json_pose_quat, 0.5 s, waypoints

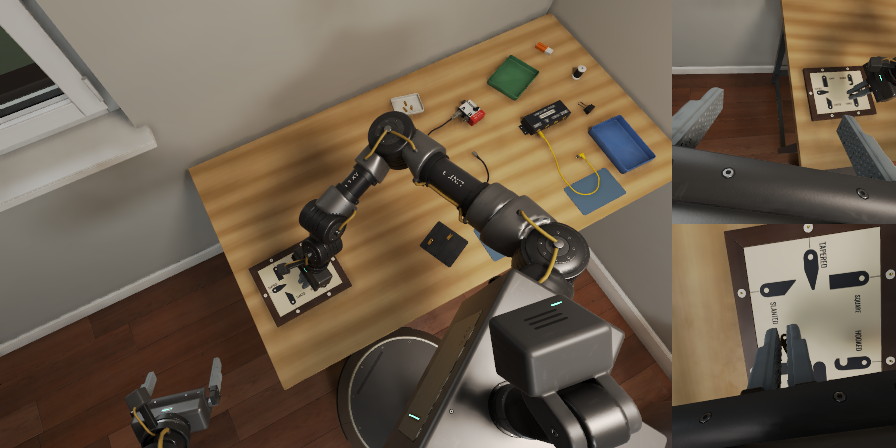R 480 -64 74, 12 31 -94, 93 -37 0, 8. L 509 242 377, 50 -50 -71, -70 -71 0, 110. Base. Camera 260 101 1188, 20 -30 -93, -84 -55 -1
{"right": {"position": [0.480, -0.064, 0.074], "rotation": [0.096, -0.816, -0.554, -0.137], "gripper": 0.008}, "left": {"position": [0.509, 0.242, 0.377], "rotation": [0.145, 0.854, -0.352, 0.354], "gripper": 0.110}, "base": [0.000, 0.000, 0.000]}

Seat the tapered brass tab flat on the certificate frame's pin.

{"right": {"position": [0.554, 0.010, 0.047], "rotation": [0.082, -0.833, -0.532, -0.130], "gripper": 0.005}, "left": {"position": [0.508, 0.242, 0.377], "rotation": [0.147, 0.851, -0.357, 0.356]}}
